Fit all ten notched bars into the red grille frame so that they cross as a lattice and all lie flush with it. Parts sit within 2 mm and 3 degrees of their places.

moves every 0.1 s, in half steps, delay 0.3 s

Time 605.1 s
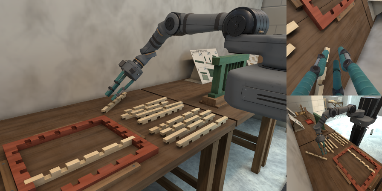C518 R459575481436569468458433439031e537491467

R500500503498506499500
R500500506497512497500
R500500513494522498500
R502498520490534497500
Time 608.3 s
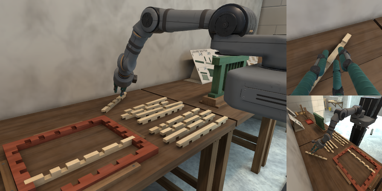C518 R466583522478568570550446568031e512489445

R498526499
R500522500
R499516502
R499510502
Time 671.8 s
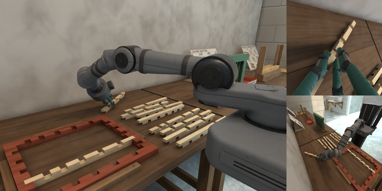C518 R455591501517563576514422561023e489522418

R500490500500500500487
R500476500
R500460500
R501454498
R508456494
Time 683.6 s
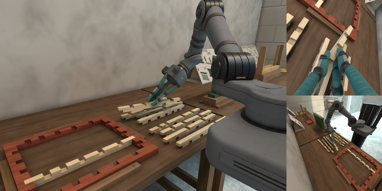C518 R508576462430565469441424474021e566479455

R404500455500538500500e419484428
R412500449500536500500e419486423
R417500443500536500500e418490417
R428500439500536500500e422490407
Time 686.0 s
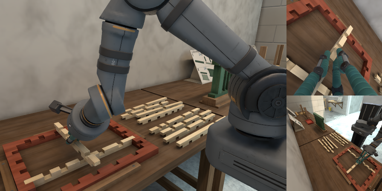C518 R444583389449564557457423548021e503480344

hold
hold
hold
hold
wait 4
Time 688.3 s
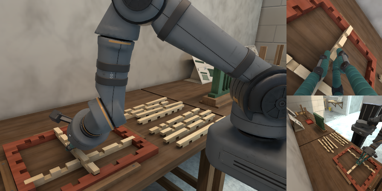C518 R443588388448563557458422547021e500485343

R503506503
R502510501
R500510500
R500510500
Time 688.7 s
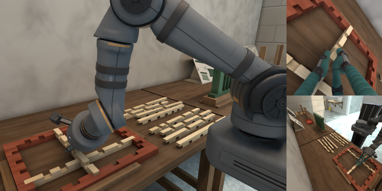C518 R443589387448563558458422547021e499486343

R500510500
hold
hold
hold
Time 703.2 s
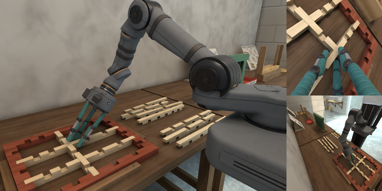C518 R441591400451574455445433450031e503487413

R500480500
R502464501
R503456500
R503456503500504500500
R505464510497510500500
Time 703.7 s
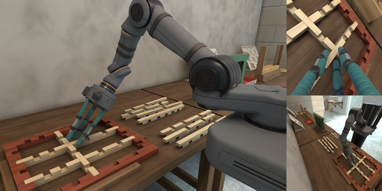C518 R441588400451574455445433450031e504485412

R512472523497522500500
R520478532499532502500
R527482542500542503500
R534488553499552502500
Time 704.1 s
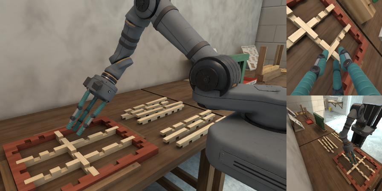C518 R442580402448574457442433454031e508479410

R539494565499562502500
R543498570500568503500
R545500570500572503500e531488458
R548500570500572503500e526494451
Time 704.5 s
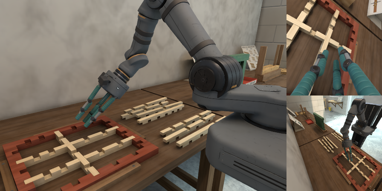C518 R449576412435573477431431477031e516472407

R550502571502572501500e517498449
R548502573502572501500e510502445
R548500573502572501500e502506449
R550500571504574501500
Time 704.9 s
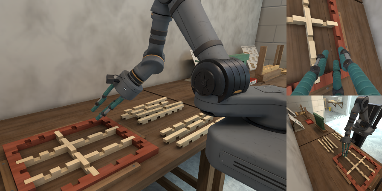C518 R459576427430570513431429515031e523469400

R551500573506574500500
R551498570506574500500
R549498566504572501500
R549498563504570501500
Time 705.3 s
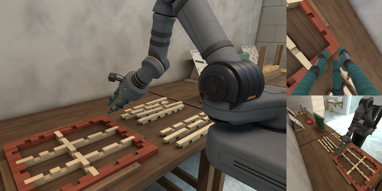C518 R470576443446569548449428547031e524470390

R547500561504568498500
R546500560505566497500
R547500561507568498500
R549498563506570500500
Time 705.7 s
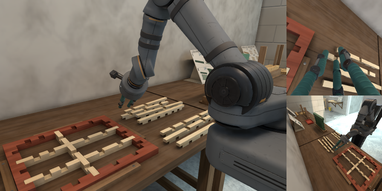C518 R481576456476568569479426564031e519473384

R550500561504570498500
R550502561504570498500
R547506556504566498500
R542512549504560498500
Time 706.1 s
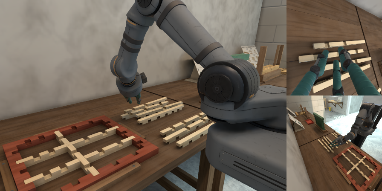C518 R492576469513566574512425565031e509478390

R537518540503548497500
R530520533501538498500
R520522522503526500500
R512524513503516500500
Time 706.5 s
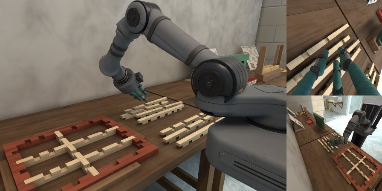C518 R502578481547564561538423551031e501489404

R506522505503508500500
R503518503
R499510502
R500504500
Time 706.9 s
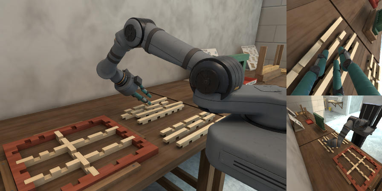C518 R506583485557563552546422543031e499500414

hold
hold
hold
R497506500
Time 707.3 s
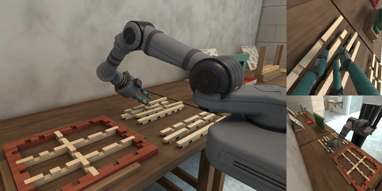C518 R506585485558563552546422542031e498502415

R493514499
R494522500
R497526500
R500524500499500502500
R500518500
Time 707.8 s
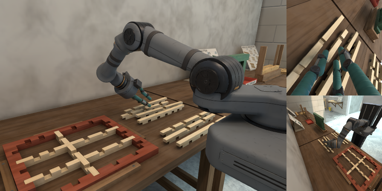C518 R505586485557563552546422542031e498503415

R500510500
R500506500
hold
hold
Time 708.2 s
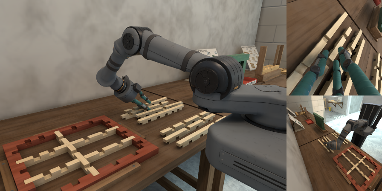C518 R505591485557563552547423543031e497507416

R500500500500500500489
hold
hold
hold
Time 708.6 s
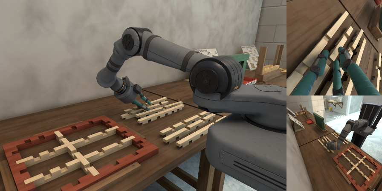C518 R505592485557563552547423543031e497507416

hold
hold
R500488500500500500487
R500476500
R501462498
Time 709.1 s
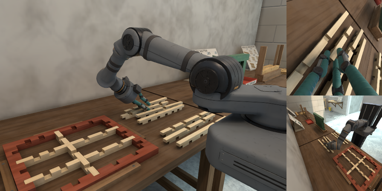C518 R505592485557563552547423543022e497507416

R500454497
R495456493498498499500
R490464487498496499500
R479472472501490498500
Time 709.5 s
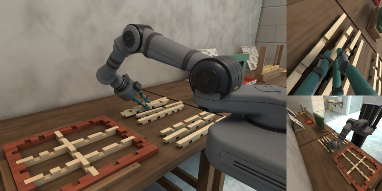C518 R505587485557563552547423543021e498504415

R469476456501484498500
R457482437500476500500
R447486423500470500500
R439492411500466500500
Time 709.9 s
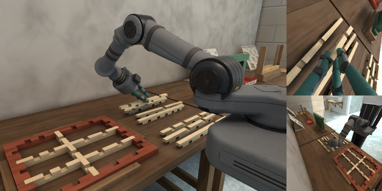C518 R503579482555564554545423545021e498497411

R431496405500462500500
R428500399500462500500e495478404
R428500397498460499500
R426500395498460499500
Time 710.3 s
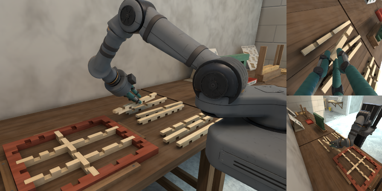C518 R492576466541563565534423553021e497488395

R425500394500458500500
R425500394500458500500
R423500393499458502500
R423500393497458500500
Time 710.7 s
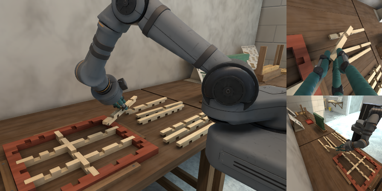C518 R476576444520563575516423561021e496483374

R422500391498456499500
R422500391500456500500
R422500389499456502500
R422502389499456502500
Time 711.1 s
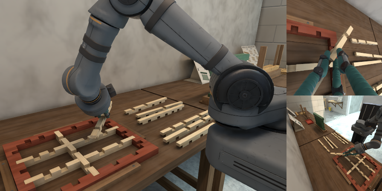C518 R460576421496563577497423563021e496481357

R422502391500456500500
R427506398500458500500
R434510407497462500500
R444514424497470500500
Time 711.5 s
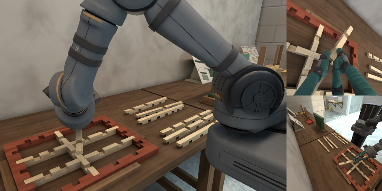C518 R443576397471563572477423559021e497480344

R456516441499476502500
R470518461499482502500
R482518474499488502500
R492518491
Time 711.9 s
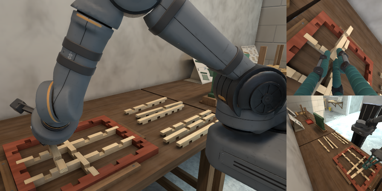C518 R429578376453564561461423551021e497482336

R498514499
R499508502
hold
R502500501
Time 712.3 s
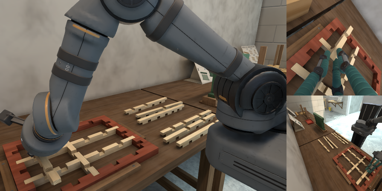C518 R424582370447564556457423547021e495485334

hold
hold
hold
hold
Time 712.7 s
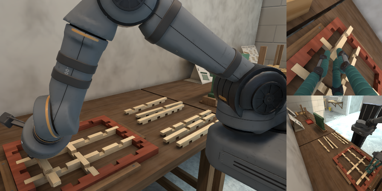C518 R424583370447564556457423547021e494486334

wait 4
R500502500
R501508498
R500510497500500503500
R500510497
R500510500
R500512500
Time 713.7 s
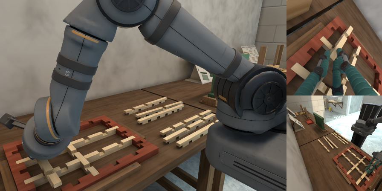C518 R424584370447564556458423547021e494487334

R500512500
R500512500
R500510500
R500510500
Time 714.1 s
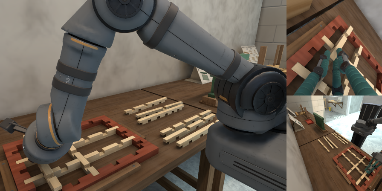C518 R424587370447563557458422547021e493489333

R498508499
hold
R500504500
R502506501
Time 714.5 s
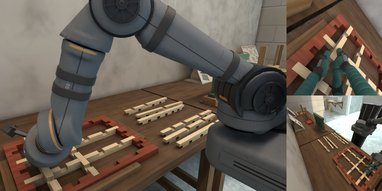C518 R424589370447563557458422547021e492490333

R500510500
R500512500
R500510500
R500510500
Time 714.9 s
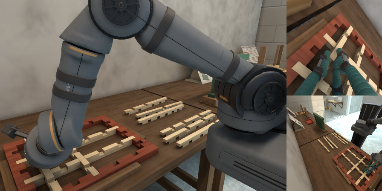C518 R425590370447563557458422547021e492491333

hold
hold
hold
hold
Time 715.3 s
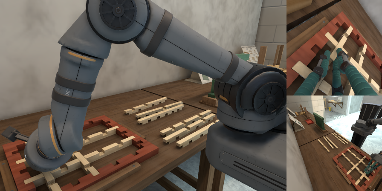C518 R425592370447563557459422547021e491493333

hold
hold
hold
R500500500
hold
hold
hold
R500500500500500500510
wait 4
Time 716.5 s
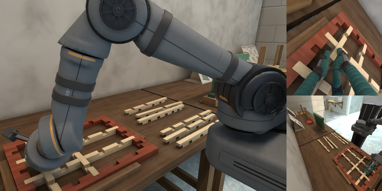C518 R425592370447563557458422547024e491493333

hold
R500492500
R498480499
R500466500
R502456501
R509456505500502500500
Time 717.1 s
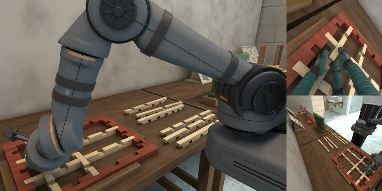C518 R425591370447563557458422547031e491492333

R517462511500506500500
R533470523500512500500
R549476532500518500500
R570484544501526498500
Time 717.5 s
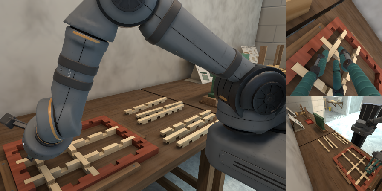C518 R425583370447563557459422547031e495486333

R585488554501532498500
R600494562498536499500
R609498569498540499500
R612500572501540498500
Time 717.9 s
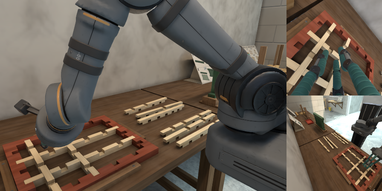C518 R435577377454563563465422552031e499480335

R611500571501540498500
R612502569500542497500
R613502570500542497500
R613502570501542498500
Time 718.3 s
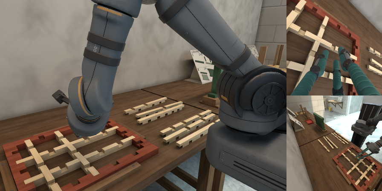C518 R457576391473564572480423561031e503476339

R613500570501540498500
R612500569500540497500
R611500571498540499500
R609502569500540500500e516496564
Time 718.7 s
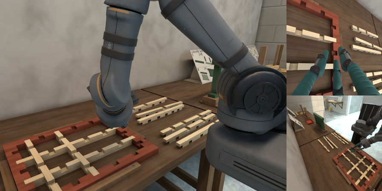C518 R481576406495565576498424564031e505473347

R610500568501540498500e523500562
R610500565500540497500e526504565
R609500566498540499500e528506571
R608502568500538500500
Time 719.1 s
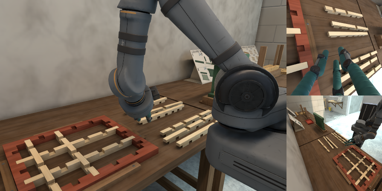C518 R505576421517565574516424563031e509471361

R605502565501538498500
R598506560501536498500
R588512554500530500500
R573516544500524500500
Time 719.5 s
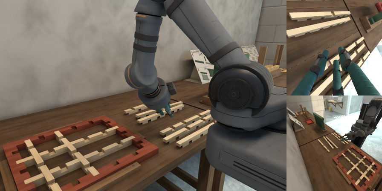C518 R528577435537566565533425557031e515472376

R555518534500520500500
R536522523500514500500
R521522513500508500500
R509520505
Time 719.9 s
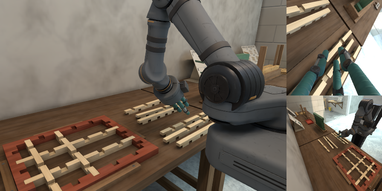C518 R548579447552566555545425548031e520474392

R502514501
R500508500
hold
hold
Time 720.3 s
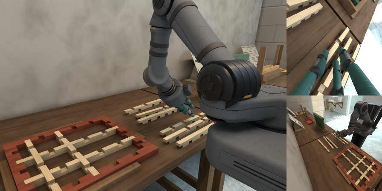C518 R553584451556566550548425545031e521478400

hold
R498512499
R500526497
R498530499
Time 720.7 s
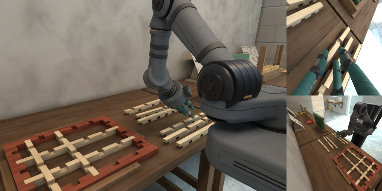C518 R553585451556566551548425545031e521479400

R500528500
R500520500
R500510500
hold
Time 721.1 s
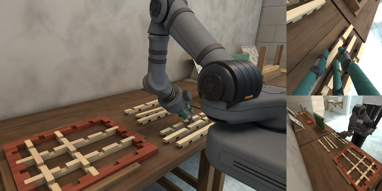C518 R553590450556566551548425545031e519482402

R500500500
R500500500500500500489
hold
hold
hold
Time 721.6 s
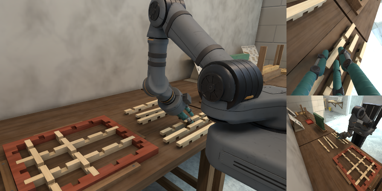C518 R553592450556566551548425545031e518485403

hold
hold
R500490500500500500487
R500476500
R501462498
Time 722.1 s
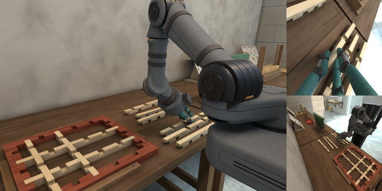C518 R553592450556566551548425545022e518485404

R500454500
R493456502500496500500
R480464504501492498500
R462472507501482498500
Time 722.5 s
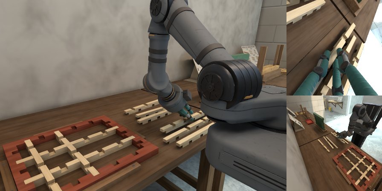C518 R553587450556566551548425545021e520481401

R441478510500472500500
R420484513500460500500
R402488516500452500500
R385492518500444500500
